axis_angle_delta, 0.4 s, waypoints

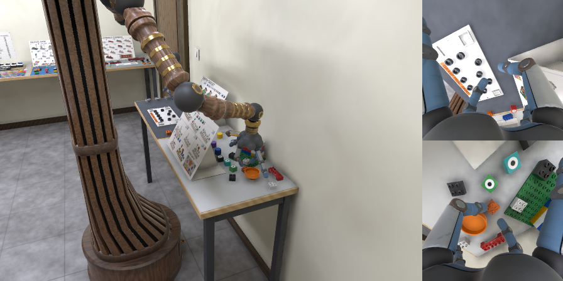R 568 -370 59, -1 10 -99, 99 14 0, 40, tips 0 -30 179, 146 0 157, 0 30 179, -146 0 158. L 484 551 119, 0 0 -100, 92 38 0, 40, tips 0 30 179, 146 0 157, 0 -30 178, -146 0 157. Base. Camera -114 -1546 864, 34 82 -45, 92 -38 0

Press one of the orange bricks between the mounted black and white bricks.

right position: -0.1 0.0 -1.0; rotation: -0.74 -0.45 -0.51 0.1; gripper: 4.0; index: -0.1 0.0 0.1; middle: 0.0 0.0 0.0; ring: 0.0 0.0 0.0
left position: 0.0 0.0 0.0; gripper: 4.1; thumb: 0.0 0.0 0.0; index: -0.1 0.0 0.0; middle: 0.0 0.0 0.0; ring: 0.0 0.0 0.1
base: 0.0 0.0 0.0
